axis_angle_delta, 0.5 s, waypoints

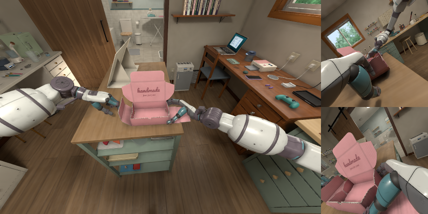R 646 -96 29, 4 91 -42, 100 -4 1, 119, tips 23 -17 149, 30 132 148, 6 132 155. L 657 211 62, -2 -39 -92, 3 92 -40, 25, tips 22 -27 153, 22 -89 154, 9 -54 93. Base. Head -6 46. Camera 219 -9 523, 69 -7 -72, -10 -99 0

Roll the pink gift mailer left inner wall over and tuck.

right position: 0.0 0.1 -0.1; rotation: 0.13 0.97 0.19 0.6; gripper: 11.3; thumb: -0.3 1.3 0.2; index: 0.0 -0.6 0.2; middle: 0.0 -2.2 0.1
left position: -0.1 -4.8 1.1; rotation: -1.00 -0.01 0.00 8.6; gripper: 2.5; thumb: 0.0 0.0 0.0; index: -0.1 0.0 0.0; middle: 0.0 0.0 0.0
base: 0.0 0.0 0.0
head: -0.1 0.0
